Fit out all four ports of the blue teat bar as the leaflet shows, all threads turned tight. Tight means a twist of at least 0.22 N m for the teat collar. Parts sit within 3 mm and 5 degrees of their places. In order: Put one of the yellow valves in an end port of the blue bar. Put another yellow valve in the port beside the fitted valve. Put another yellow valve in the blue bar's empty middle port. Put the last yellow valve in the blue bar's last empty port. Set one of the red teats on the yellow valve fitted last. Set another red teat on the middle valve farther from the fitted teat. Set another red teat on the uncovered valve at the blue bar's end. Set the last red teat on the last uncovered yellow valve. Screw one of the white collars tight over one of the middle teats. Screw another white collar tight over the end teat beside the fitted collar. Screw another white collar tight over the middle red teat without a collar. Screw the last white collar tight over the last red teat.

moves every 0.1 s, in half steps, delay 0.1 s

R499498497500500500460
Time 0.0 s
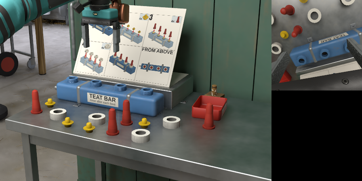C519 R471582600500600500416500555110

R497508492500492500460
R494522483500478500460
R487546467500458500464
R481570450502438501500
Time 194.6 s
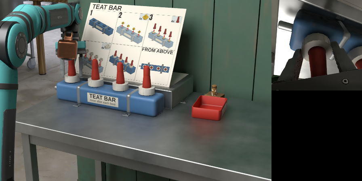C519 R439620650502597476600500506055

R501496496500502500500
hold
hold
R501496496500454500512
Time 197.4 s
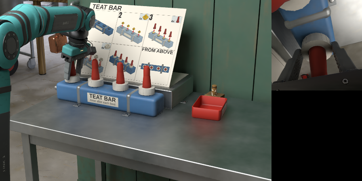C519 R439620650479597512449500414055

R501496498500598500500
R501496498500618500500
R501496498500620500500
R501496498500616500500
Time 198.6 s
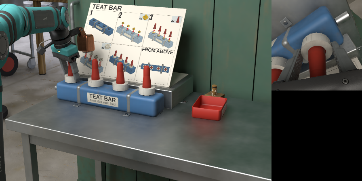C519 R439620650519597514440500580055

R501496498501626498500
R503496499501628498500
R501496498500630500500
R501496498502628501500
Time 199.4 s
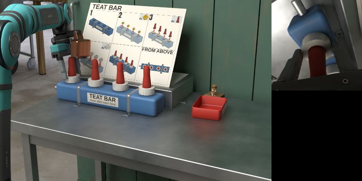C519 R439620650517597483571500571056

R500498500502558501500
R501498498502542501500
R503498499500526500500
R503498499500514500500
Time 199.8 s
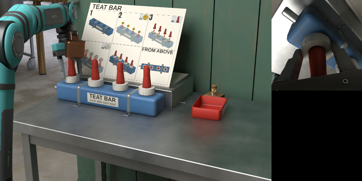C519 R439620650511597479589500546055

hold
hold
R501498498502504501519
hold
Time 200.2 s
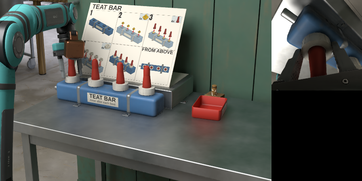C519 R439620650511597478590500543055

hold
R501496498500502500500
hold
hold
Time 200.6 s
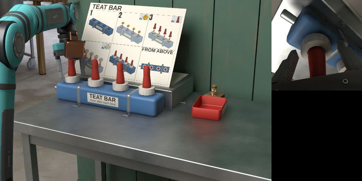C519 R439620650510597478591500542074

hold
R501480496
R501460496
R501430496504500501500
R500408496507500503500
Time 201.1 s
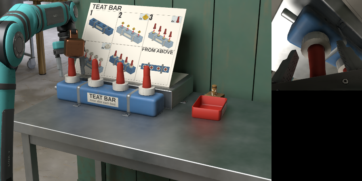C519 R439617650510597478591500542074

R500390496511500504500
R496382490515500506500
R488388471518500509500
R475396449518500509500
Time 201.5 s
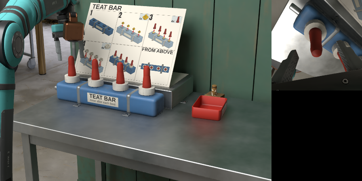C519 R439600650508598484591500542074

R464416428518500509500
R460436422519500507500
R464460428517500507500
R473474444513500505500
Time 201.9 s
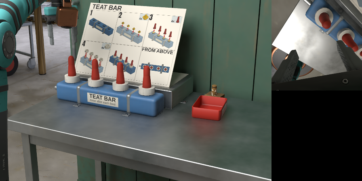C519 R433585639503600495591500542074

R485488468
R493494484
hold
hold
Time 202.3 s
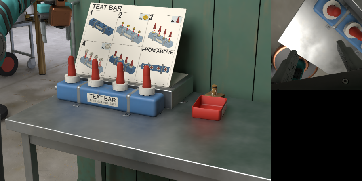C519 R430582632501600500591499542074

hold
hold
hold
hold
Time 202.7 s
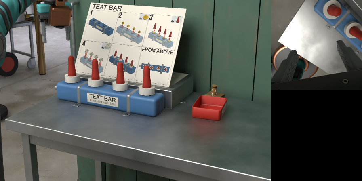C519 R430582632501600500591499542074

hold
hold
hold
hold
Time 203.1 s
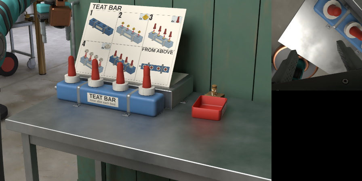C519 R430582632501600500591499542074

done
